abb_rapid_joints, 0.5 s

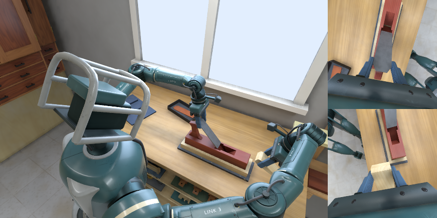R joints 101 25 -98 44 -55 99 83, 581 -187 202, -20 37 -91, 87 49 0, 47. L joints 107 35 -96 93 -75 80 -2, 501 108 199, 10 -19 -98, -87 -50 0, 47. Torso joints 391. Base. Camera 21 -429 844, 36 70 -62, 88 -47 -1
T_ROB_R: MoveAbsJ [101.5,24.8,-98.4,44.0,-55.5,98.8,82.6], vmax, fine, tool0;
T_ROB_R: g_MoveTo 47.0;
T_ROB_L: MoveAbsJ [107.3,35.1,-96.4,93.5,-75.1,80.3,-2.4], vmax, fine, tool0;
T_ROB_L: g_MoveTo 47.5;
Set_torso [391.1];
Set_base [0.0,0.0,0.0];

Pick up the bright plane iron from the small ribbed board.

T_ROB_R: MoveAbsJ [101.5,24.9,-98.4,44.2,-55.5,98.8,82.6], vmax, fine, tool0;
T_ROB_R: g_MoveTo 37.1;
T_ROB_L: MoveAbsJ [106.2,35.1,-96.8,93.6,-76.0,79.1,-2.4], vmax, fine, tool0;
T_ROB_L: g_MoveTo 37.9;
